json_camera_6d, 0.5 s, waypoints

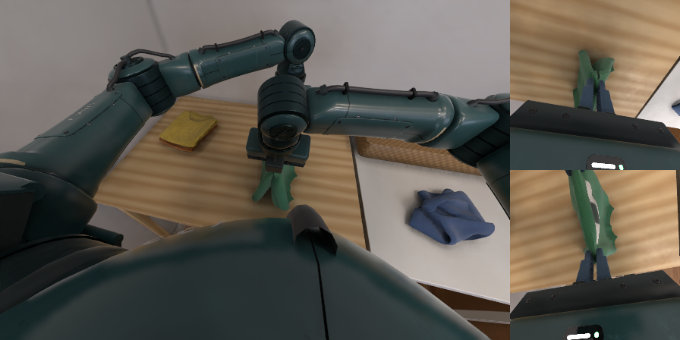R 50 -13 414, 8 31 95, 98 17 -13, 7. L 81 -124 501, 1 61 79, 98 16 -13, 8. Base. Head 14 53. Camera 1275, 0 -61 -79
{"right": {"position": [0.050, -0.013, 0.414], "rotation": [0.203, -0.936, 0.287, 0.976, 0.171, -0.135], "gripper": 0.007}, "left": {"position": [0.081, -0.124, 0.501], "rotation": [0.207, -0.775, 0.597, 0.978, 0.160, -0.131], "gripper": 0.008}, "base": [0.000, 0.000, 0.000], "head": [0.248, 0.919]}

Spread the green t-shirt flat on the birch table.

{"right": {"position": [0.051, -0.030, 0.398], "rotation": [0.203, -0.936, 0.286, 0.976, 0.170, -0.135], "gripper": 0.007}, "left": {"position": [0.082, -0.142, 0.486], "rotation": [0.208, -0.775, 0.597, 0.978, 0.161, -0.131], "gripper": 0.007}, "base": [0.000, 0.000, 0.000], "head": [0.248, 0.918]}
